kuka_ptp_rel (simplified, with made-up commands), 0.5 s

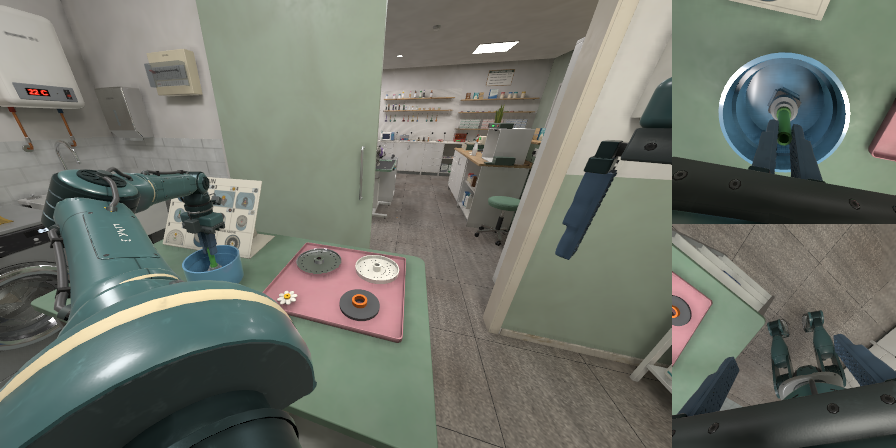R joints 143 6 -101 79 -38 97 -110, 351 33 377, 0 0 -100, 0 -100 0, 110. L joints 44 113 -72 54 118 -80 -22, 119 786 115, -1 0 -100, 59 -81 -1, 15. Torso joints 372. Base. Head 54 24. Camera 83 74 473, 53 74 -41, 81 -59 0

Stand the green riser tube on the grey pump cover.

R: PTP_REL {A1 0.00, A2 -0.04, A3 0.00, A4 -0.06, A5 0.00, A6 0.02, A7 -0.01}
L: PTP_REL {A1 0.56, A2 -0.11, A3 -1.03, A4 0.24, A5 0.23, A6 0.75, A7 -0.47}
L: GRIP(24.7)
